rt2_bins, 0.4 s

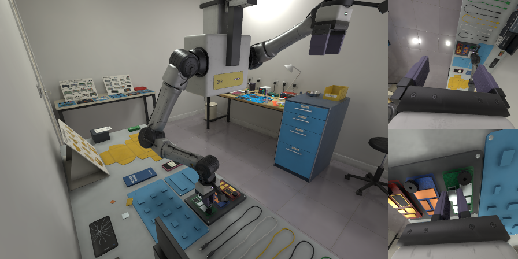R 290 -305 846, 3 1 -100, 3 -100 0, 17. L 508 -52 1435, 0 0 -100, 0 -100 0, 94. Base. Camera 752 -704 1449, -74 54 -40, 59 80 -2

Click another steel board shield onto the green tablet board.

0 128 128 121 128 127 127 181 128 128 128 128 128 128 0 128 128 128
